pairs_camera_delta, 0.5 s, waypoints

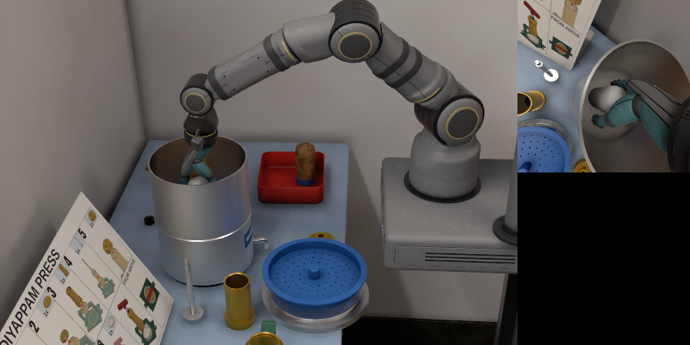R -92 46 1530, 54 80 25, -74 32 59, 73, tips 13 29 105, 21 113 90, 3 115 97. Base. Camera 1780, -5 -85 -53

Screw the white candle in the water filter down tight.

position x=-7 y=-16 z=+28 rotation rx=-3.6 ry=-61.8 rz=-38.3 grip=-3 thumb thumb_x=+0 thumb_y=+3 thumb_z=-2 index index_x=+0 index_y=-1 index_z=+1 middle middle_x=+0 middle_y=+0 middle_z=-1 | base forward=+0 left=+0 turn_left=+0.0
